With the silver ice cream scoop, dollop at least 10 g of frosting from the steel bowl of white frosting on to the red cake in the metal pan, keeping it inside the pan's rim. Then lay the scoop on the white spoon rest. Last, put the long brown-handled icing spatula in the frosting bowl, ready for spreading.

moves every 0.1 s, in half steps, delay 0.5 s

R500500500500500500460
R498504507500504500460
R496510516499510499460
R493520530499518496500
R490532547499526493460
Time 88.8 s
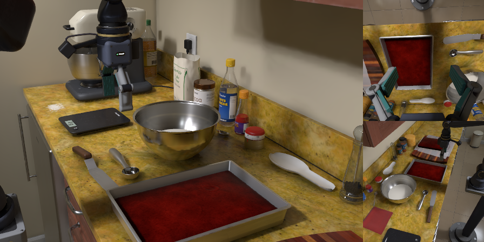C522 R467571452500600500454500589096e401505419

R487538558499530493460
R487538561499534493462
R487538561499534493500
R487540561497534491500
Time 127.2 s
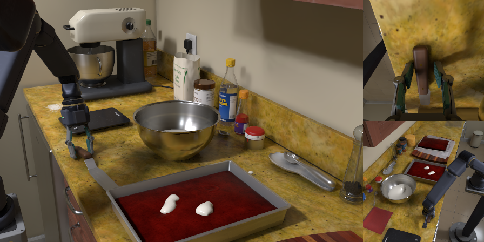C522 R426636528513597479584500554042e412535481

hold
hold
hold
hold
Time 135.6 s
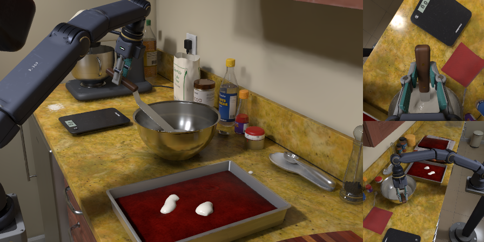C522 R454588555470594517542497591023e439545479

R516532493497500491500
R509522497
R504514499499500499500
R501506499499500499500
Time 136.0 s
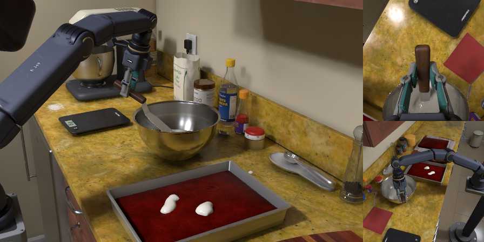C522 R461597552473595515542498591023e441545477

hold
R500500500
hold
hold
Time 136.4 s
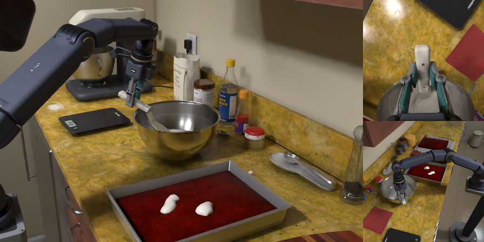C522 R464604550478597513542498591023e442545477

hold
R500500500500500500525
hold
hold
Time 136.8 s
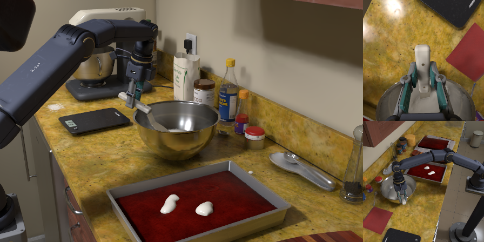C522 R464604550478597512542498591023e442545477

hold
hold
hold
hold
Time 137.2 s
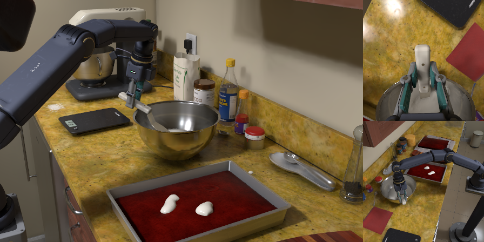C522 R464604550478597512542498591023e442545477

hold
R500496500
R496486501
R491472503
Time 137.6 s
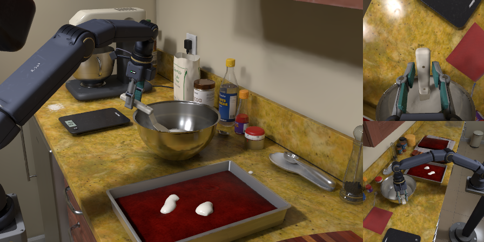C522 R464604550478597512542498591042e442545477

R483454505
R474436508500500500532
R460424511
R453424512
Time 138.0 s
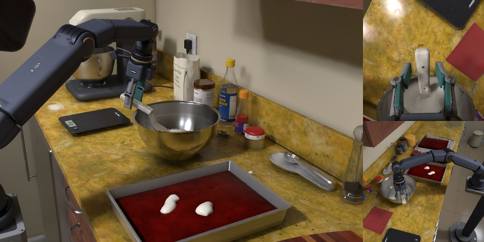C522 R463603550478597512542498591048e442545477

R459438512
R472458508
R486482503
R496496501
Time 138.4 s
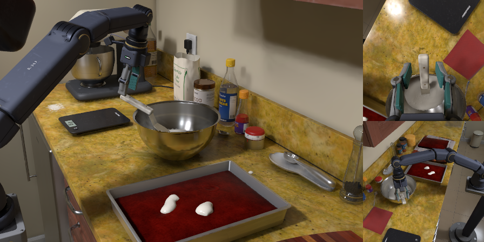C522 R459592552478597513542498591048e439544478

hold
hold
hold
hold
